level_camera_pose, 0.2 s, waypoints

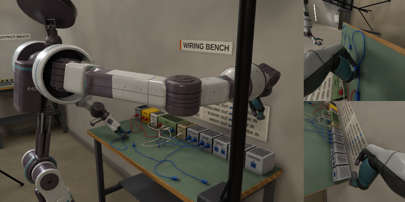R 489 435 1234, 20 98 -1, 4 0 100, 14, tips 24 34 133, 26 83 136, 9 55 93. L -193 720 1734, 62 72 32, -48 2 88, 6, tips 22 -39 152, 24 -77 153, 9 -54 91. Base. Camera 739, 0 27 96, 100 2 0
R622609559520598499504500600014t500500500i500500500m500500500 L452680684562572532452502588006t500500500i500500500m500500500 B500500500

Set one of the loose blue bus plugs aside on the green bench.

Rt500499500i499499500 L452681684562572533452502587000t501495499i500506499m500500496
